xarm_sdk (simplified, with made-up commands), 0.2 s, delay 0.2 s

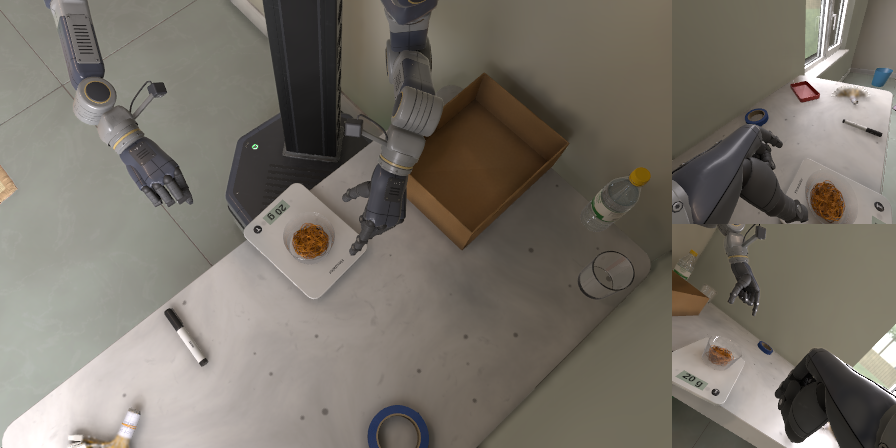R 394 -142 161, 34 41 -85, 53 66 53, 0, tips 21 44 80, 18 47 124, 6 43 74, -10 40 66, -22 39 59. L 412 171 192, 12 -48 -87, -97 -24 0, 61, tips 15 5 124, 15 -98 125, 6 -43 74, -10 -40 66, -21 -39 59. Camera 806 195 1188, -36 -5 -93, -14 99 0
right.set_servo_cartesian([393.7, -142.3, 161.5, 148.0, 0.1, 141.0])
right.set_gripper_position(0)
right.move_thumb(21.1, 44.0, 80.2)
right.move_index(17.6, 46.9, 124.3)
right.move_middle(6.3, 43.4, 74.5)
right.move_ring(-9.9, 39.9, 65.9)
right.move_little(-21.9, 39.2, 59.4)
left.set_servo_cartesian([411.6, 171.0, 191.7, 179.9, -29.6, -75.8])
left.set_gripper_position(539)
left.move_thumb(15.1, 5.0, 124.5)
left.move_index(15.0, -98.4, 125.4)
left.move_middle(6.3, -43.4, 73.9)
left.move_ring(-9.9, -40.0, 65.9)
left.move_little(-21.4, -38.7, 59.1)

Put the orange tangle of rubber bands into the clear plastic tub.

finish()
